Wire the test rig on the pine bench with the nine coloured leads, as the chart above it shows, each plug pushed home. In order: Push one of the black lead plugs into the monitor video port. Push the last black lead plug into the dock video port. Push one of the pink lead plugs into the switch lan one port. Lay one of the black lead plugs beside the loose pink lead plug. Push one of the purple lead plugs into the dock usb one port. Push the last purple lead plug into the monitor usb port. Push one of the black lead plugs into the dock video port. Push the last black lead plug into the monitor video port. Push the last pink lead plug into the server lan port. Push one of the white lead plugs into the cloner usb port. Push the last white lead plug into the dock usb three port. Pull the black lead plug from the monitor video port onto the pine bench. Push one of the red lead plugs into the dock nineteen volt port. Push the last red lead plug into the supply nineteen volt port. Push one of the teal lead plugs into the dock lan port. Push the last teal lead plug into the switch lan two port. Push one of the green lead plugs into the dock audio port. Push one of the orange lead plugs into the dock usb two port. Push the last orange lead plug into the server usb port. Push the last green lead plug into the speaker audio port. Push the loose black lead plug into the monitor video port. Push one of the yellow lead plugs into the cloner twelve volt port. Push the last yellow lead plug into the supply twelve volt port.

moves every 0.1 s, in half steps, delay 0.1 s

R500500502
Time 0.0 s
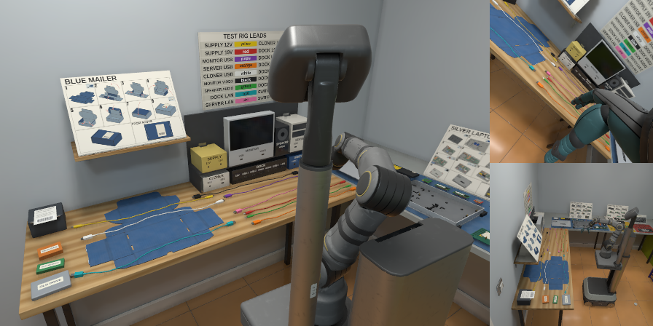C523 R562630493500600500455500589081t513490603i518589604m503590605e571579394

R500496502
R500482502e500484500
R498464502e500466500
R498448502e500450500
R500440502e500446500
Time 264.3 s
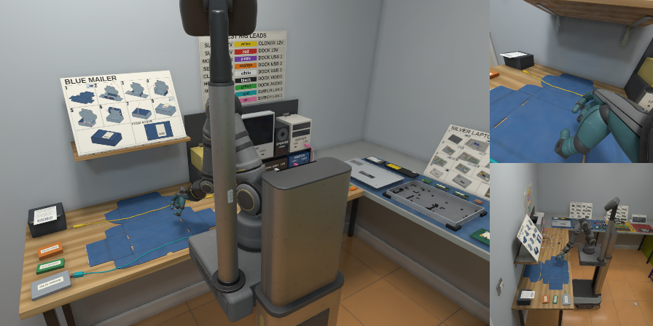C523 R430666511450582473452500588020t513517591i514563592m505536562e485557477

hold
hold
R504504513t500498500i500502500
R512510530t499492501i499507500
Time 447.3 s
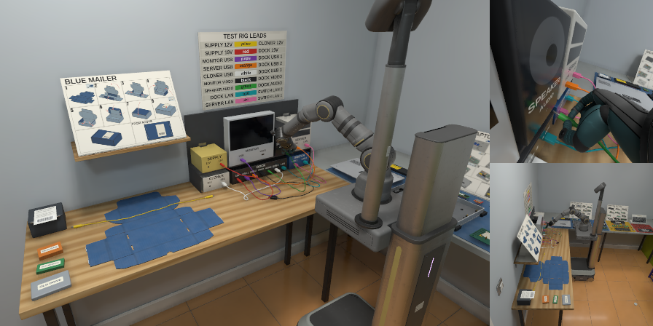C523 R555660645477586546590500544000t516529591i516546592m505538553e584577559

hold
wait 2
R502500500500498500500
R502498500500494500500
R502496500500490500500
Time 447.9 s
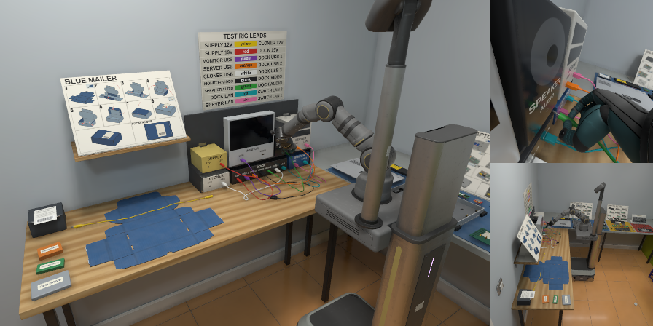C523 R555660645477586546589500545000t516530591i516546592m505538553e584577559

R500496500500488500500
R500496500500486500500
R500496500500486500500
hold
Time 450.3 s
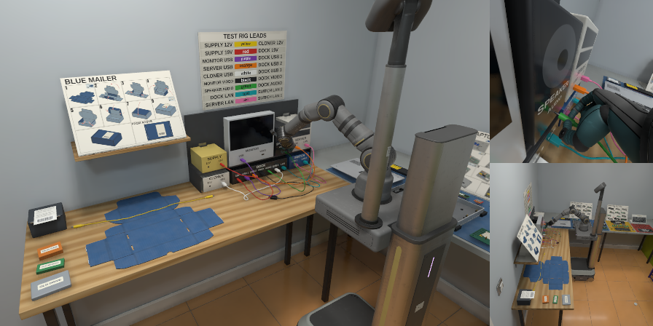C523 R554660648473586544584500554000t516530591i516546592m505538553e585577560

R495496507504508501500
R494496509505510503500
R492494512505510503500
R492496512505510503500
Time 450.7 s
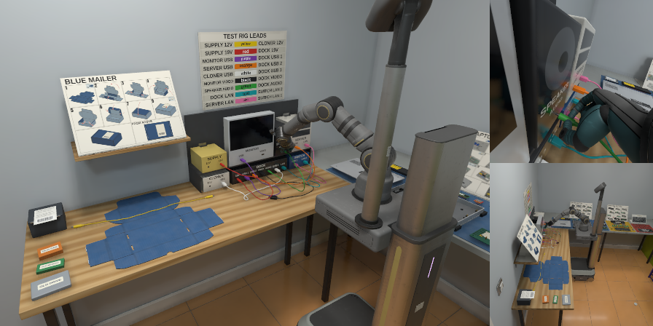C523 R553659648474584547587500549000t515530591i516546592m505538553e584579560

R492494512505508503500
R492496514505508503500
R492496514504506501500
R493498516504506501500
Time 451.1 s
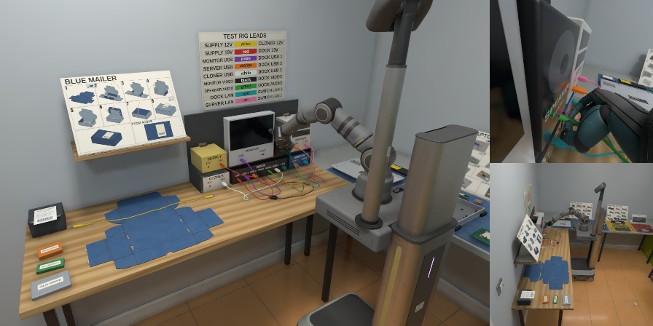C523 R552659649475583550590499544000t514530591i515546592m505538553e583580560

R491498516
R493498516502504502500
R494498513502504502500
hold
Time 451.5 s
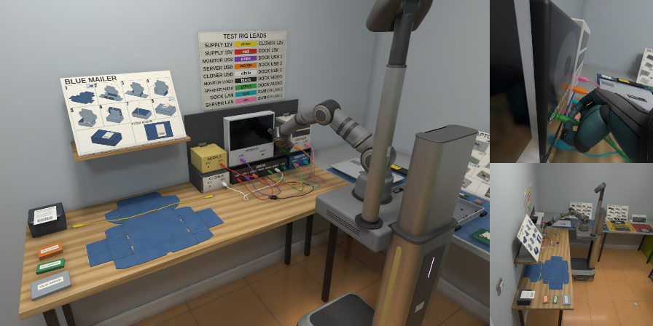C523 R552659650477582552591499542000t514530591i515546592m505538553e582582561

hold
Rt504521486i505480484
hold
hold
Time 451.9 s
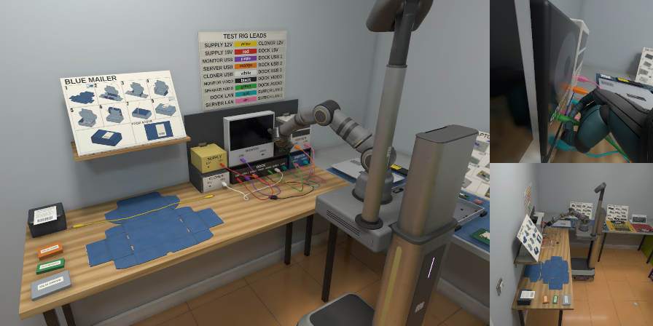C523 R552659651477582553591499541000t512530590i515547592m505538553e582582561

R499498506
R500498502t505516490i504484488e495498493
R502500500t501506497i501494496
Rt500499500i500501500
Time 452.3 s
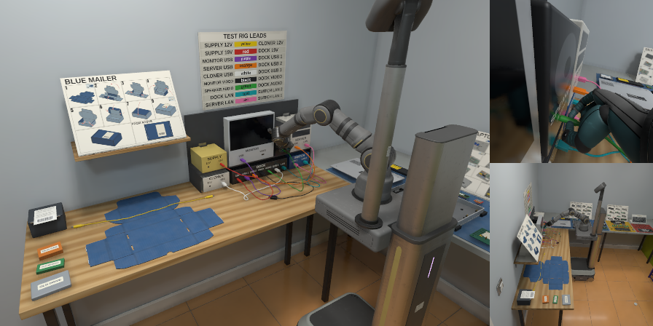C523 R552659651476581553591499542000t512530590i515547593m505538553e581582560

R502500500
R502500500t500498500i500502500
Rt500497500i500502500
Rt500494500i499507499m500500501
Rt501493501i499508499m500499505
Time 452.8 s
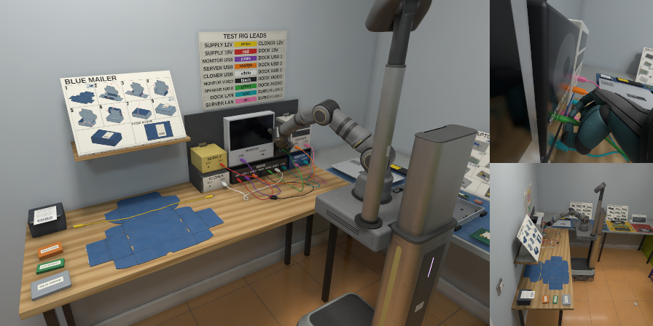C523 R552659650476581553591499541005t512526590i515550592m505538553e581581560

Rt502496500i499505499
Rt502500500m500500505
R502496500m500500505
R504484497
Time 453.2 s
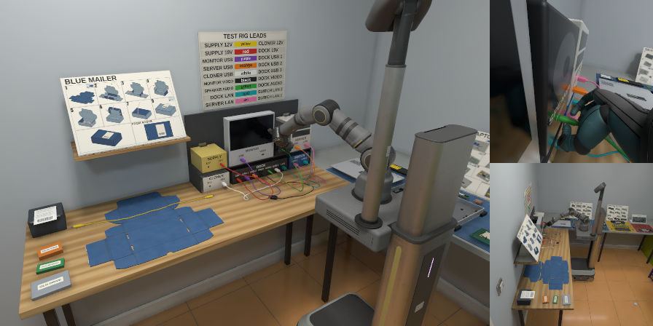C523 R552659650476581553591499541010t514523591i514556592m505537559e581581560

R505466491t500497500i500503500m500499503
R511446480500496500500t500494500i500505500
R516434465500492500500m500500501
R527438436500484500500
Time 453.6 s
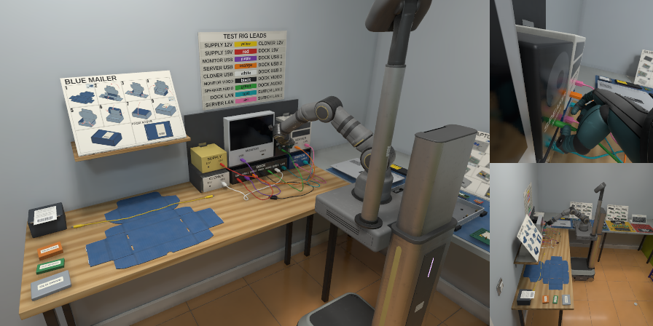C523 R553651647475581553590499543016t514519591i514560592m505536562e584575556

R535452411500476500500
R529466387498470500500
R511476378498466500500
R471486383498462498500
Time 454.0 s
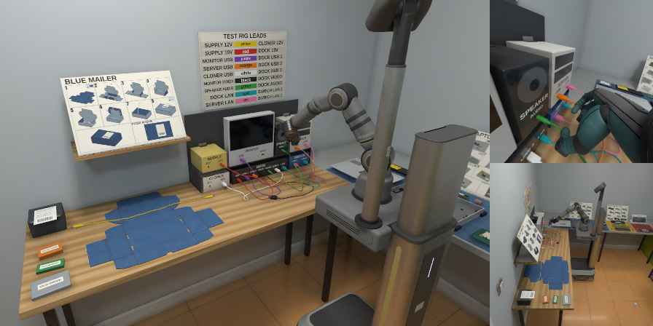C523 R557643629466581548582500558018t514518591i514560592m505537562e595560543

R439500395500462498500
R429522399498462498500
R441544397498462500500
R463562393498462500500
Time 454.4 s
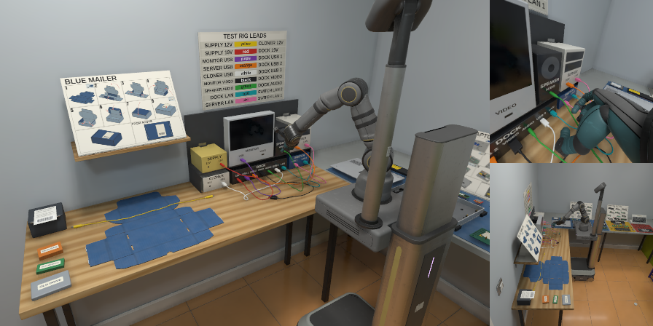C523 R546646610457582538566499575018t514518591i514560592m505537562e598557537

R476572390498462500500
R485578391498464500500
R487582395498464500500
R487592407500466500500e447528485
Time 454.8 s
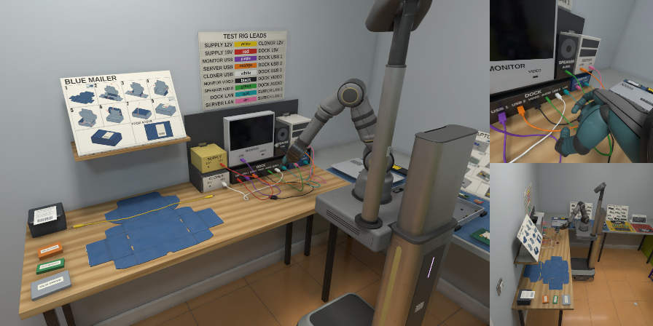C523 R542659590449582528547500588018t514518591i514560592m505537562e594558533

R488602421498466500500e430542492
R490602443498470500500
R493592463498476500500
R498570480498484500500
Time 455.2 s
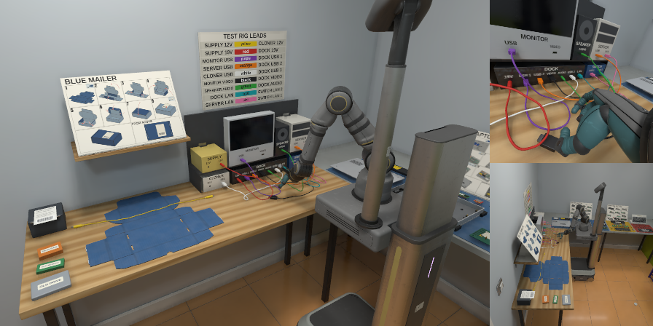C523 R540677578445582518530500595018t514518591i514560592m505537562e582566533

R501550492
R500526500500496500500
hold
hold
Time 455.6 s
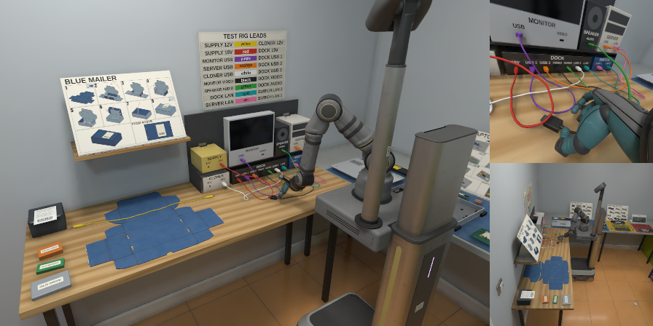C523 R540684577445582515526500596018t514518591i514560592m505537562e577571535

R502500502
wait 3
R491506506
R481514509
R476522512498502502500
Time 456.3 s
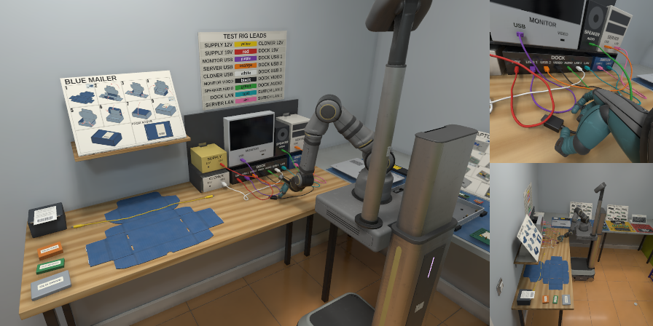C523 R539685577445582515526500597018t514518591i514560592m505537562e576572535

R477526510
R483528507
R491528504500500500500
R496522503
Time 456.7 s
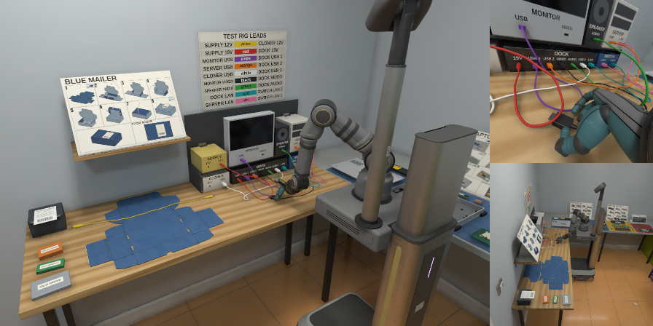C523 R535690579444582515527501596018t514518591i514560592m505537562e572577536

R498514502
R500506502
Rt499500500i499501500
hold
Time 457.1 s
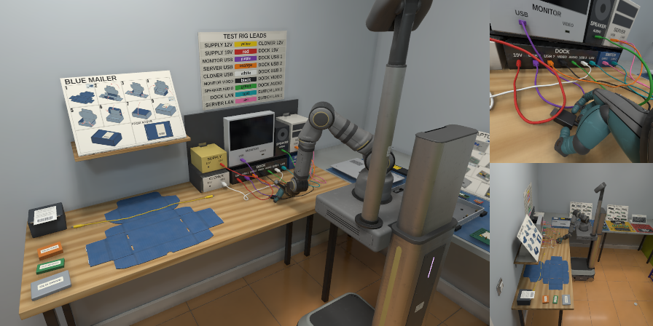C523 R535691579444582515527500596018t515518590i515560591m505537562e571578537

hold
Ri499501501
Rt500505501i500496501
hold
Ri500496501
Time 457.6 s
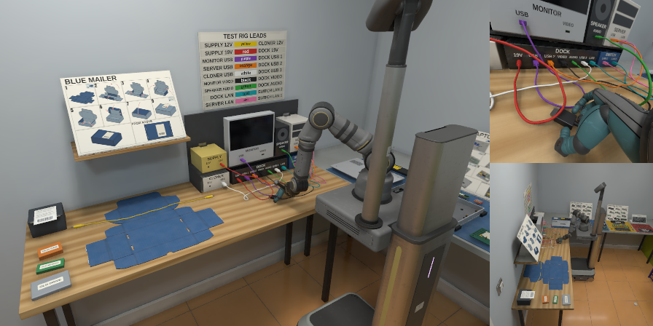C523 R535691579444582515527500596016t515519590i514559591m505537562e571578537

Ri500496501
Ri500496501
Rt499502500i500495501
Rt499503499i500495500
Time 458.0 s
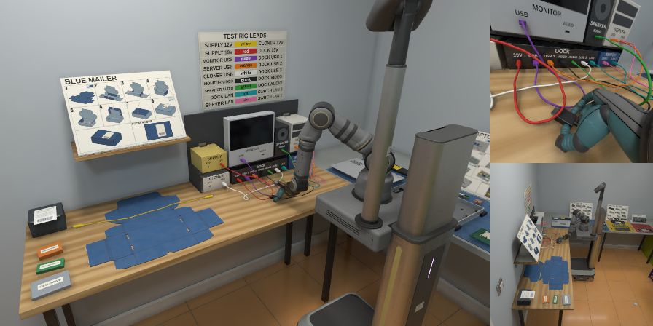C523 R535691579444582515527500596011t516522591i515554591m505537562e571578537

Ri501497499
Rt500511495i502490495m500500498
Rt501519491i503484490m500500497
R506498499t501521489i503482488
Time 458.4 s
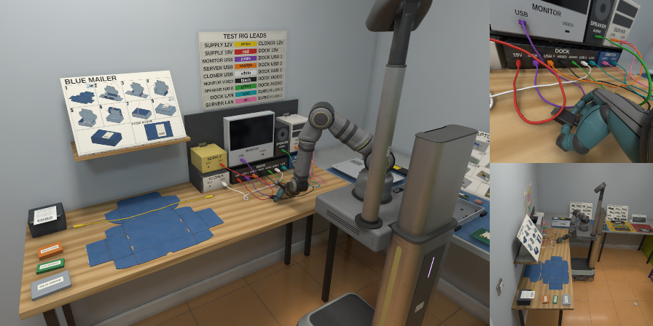C523 R535691579444582515527500596009t516523590i515552591m505537561e571578537

R516488497t501521489i503480488m500500497
R530474495500502500500t501521489
R541462493500504500500t502517492i502483490m500500497
R540452497500510500500t501513494i501486492
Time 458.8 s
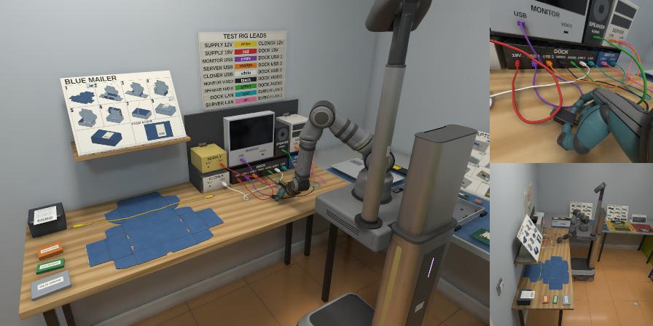C523 R538689578445582516528500596008t515524591i516553592m506537558e574575536

R531446505500518500500t501510496i501489494m500500497
R521440515500528500500t501512494i503488493
R516434522500536500500t501514493i503486492m500500498
R511430528500542500500t501516492i503484490m500501498
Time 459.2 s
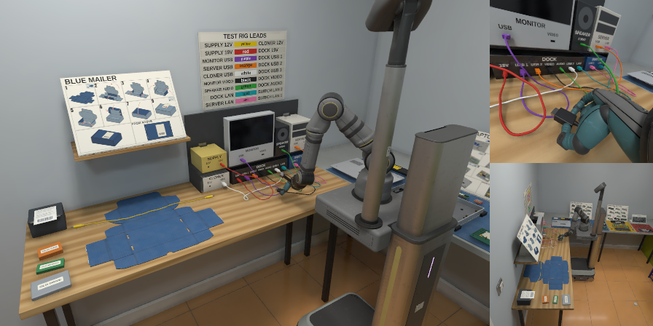C523 R543679579447582522539500592008t515524591i516553592m506537555e581566533

R506430532500542500500t501518490i502482488
R500436536500542500500t502520489i502480486
R498444543500538500500t503521488
R491454554500534500500t502520489i503481487
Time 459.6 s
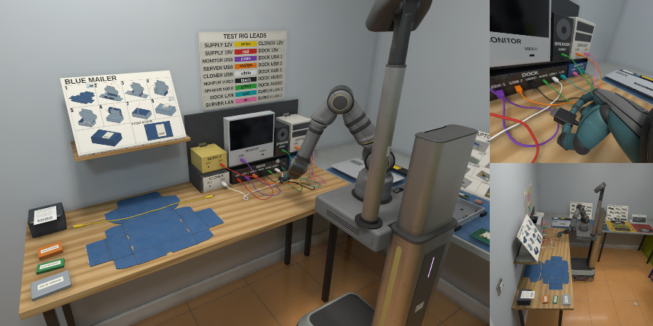C523 R544667585454581535561500580009t515524591i516553592m506538553e587562533

R484464568500528500500t502515493i503485491m500500499
R475472578500524500500t501511495i502488494
R470480583500522500500t500510496i502490495
R468484583500522500500
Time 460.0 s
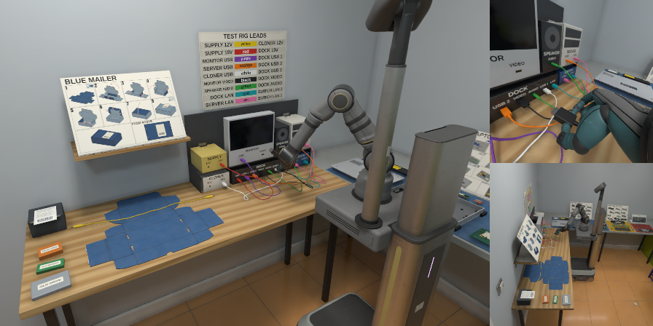C523 R541661597460582542573501568009t516524591i515553592m506538552e586564537

R468486583500520500500t501512494i502488493
R468486583500518500500t501514493i503486492
R468486583500518500500t501516492i503484490
R471488578500516500500t502518490i504482488
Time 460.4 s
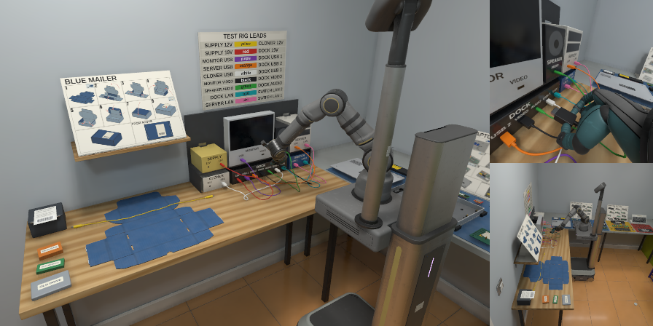C523 R536658612467582546581500558009t516524591i515553592m506538552e581570544

R473494568502514502500t502520489i504481487
R479500554502510502500t502521488i503480485
R481504544i505480486
R486506537
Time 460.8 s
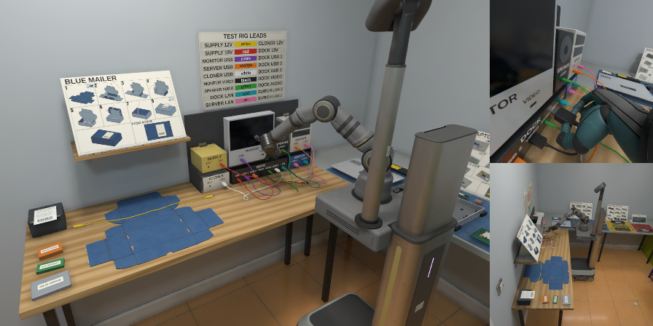C523 R531658623470582549586500551009t516524591i515552592m506538552e577577550

R487508531
R492508522t501520489i504481487
Rt500515493i503485491
R499500504t500511495i502489494
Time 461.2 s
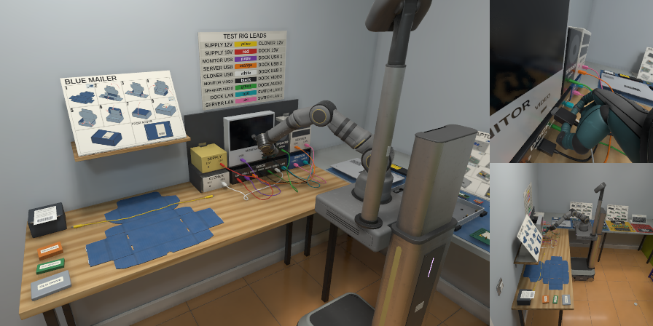C523 R529659628471582550586500551009t516524591i515552592m506538552e576581552

Rt500510495i501490494
hold
Rt501510496
hold
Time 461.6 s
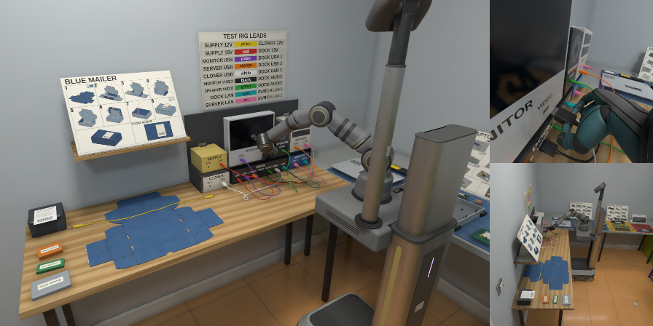C523 R529659628470582550586500551009t516524591i515553592m506538552e576581552

hold
R501500504498498498500
R499500506495496497500
R497500509493494495500
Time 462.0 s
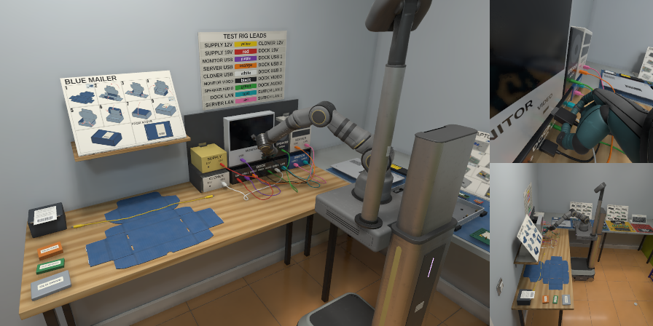C523 R528659629471582549586500551009t516524591i515553592m506538552e576581553

R495500509493492495500
R494500511
R494498513496496499500
R492498514
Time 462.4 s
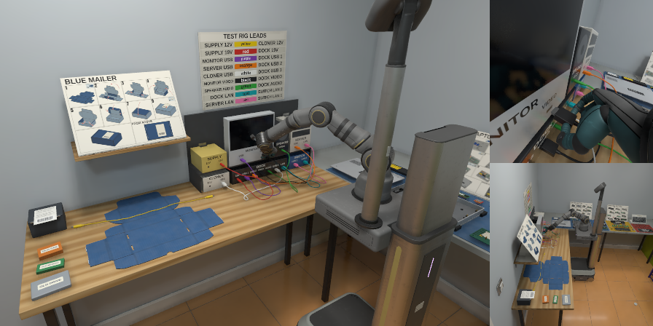C523 R527659630471584545584500555009t516524591i515553592m506538552e576583555

R494498513
hold
Rt500511495i502489494
Rt501513494i503487492
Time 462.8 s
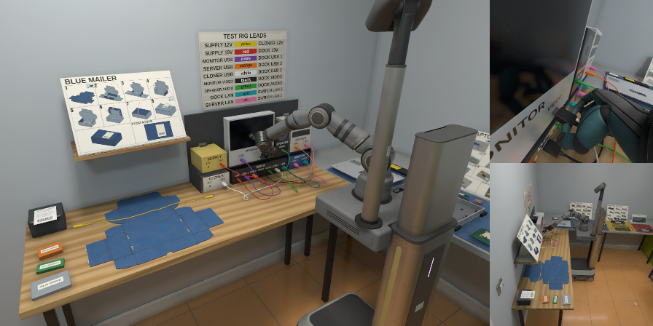C523 R526659631471585544584500555009t516524591i515553592m506538552e576584555

Rt501515493i503485491
Rt501517491i503483489
Rt502519490i502481487
Rt503521489i503479486
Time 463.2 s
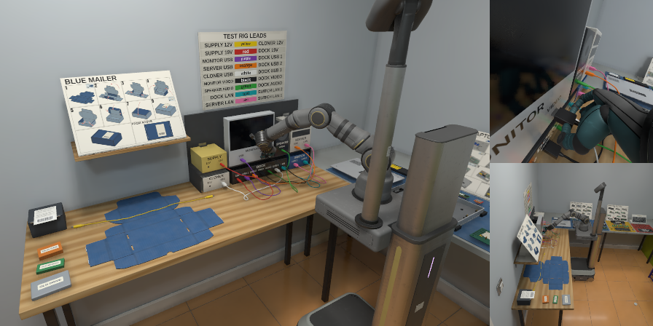C523 R527659632471585544584500555009t515524591i517553592m506538552e576584555

hold
R499500504502502500500i504480486
R499500506502504502500
R497498509504508501500
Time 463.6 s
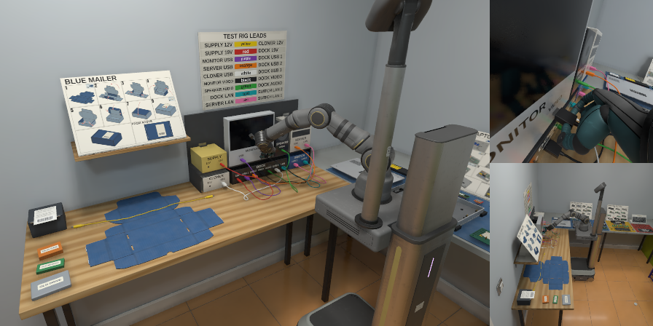C523 R526659631471585545584500555009t515524591i515552592m506538552e576584555

R494498511505510503500
R492498514505512503500
R492498514505512503500
R493496516504510501500
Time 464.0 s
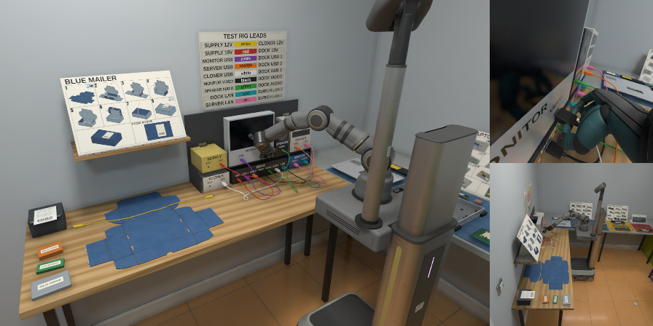C523 R526659632473583548587500549009t515524591i515553592m506538552e574587556

R493498518504508501500
R493498518502506502500
R493498516502504502500
R494498513502504502500
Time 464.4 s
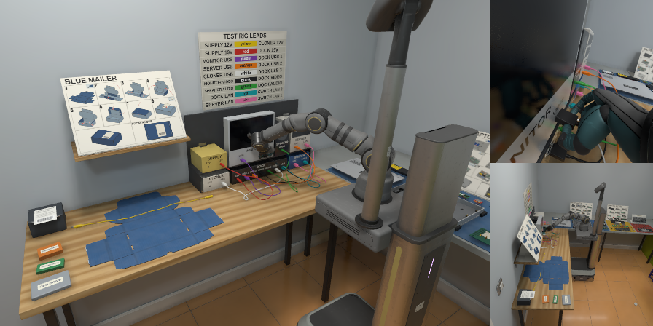C523 R525659633475582551589500545009t513524591i515553592m506538552e573590556

hold
Rt504521488
hold
hold
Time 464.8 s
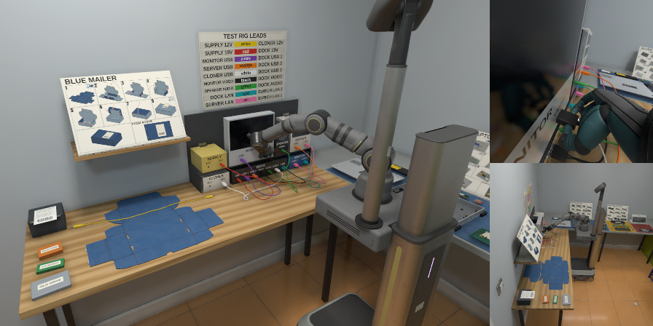C523 R525659634475582552590499544009t512524590i515553592m506538552e573590556

R497498507
R498498502t504516492i504483491
R500498500t501506498i501494498
R502500498t500499500i500501500
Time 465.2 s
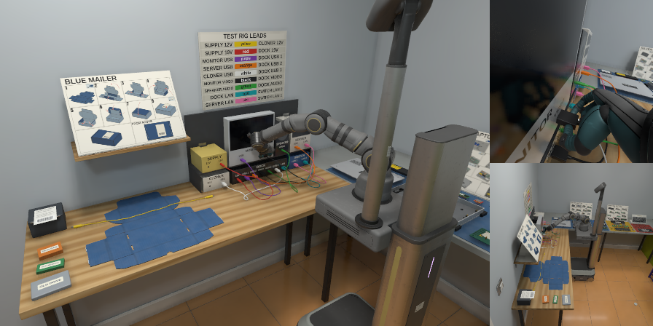C523 R525659634475582552590500544008t512525591i515553592m506538552e573590556

Rt500498500
Rt500497500i500502499
Rt500497500i500502499
Rt499495500i499506499m500500502
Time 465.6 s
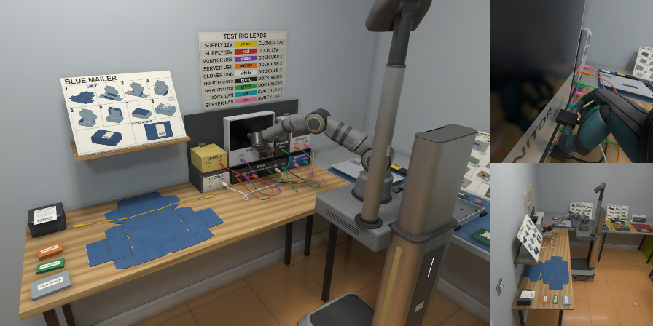C523 R525659633475582552590500544012t512522590i514556592m506538552e573589556

Rt501497500i499506500m500499505
Ri499504500m500500506
Rt502499500i500501500m500500505
R502496502i500499500m500500505
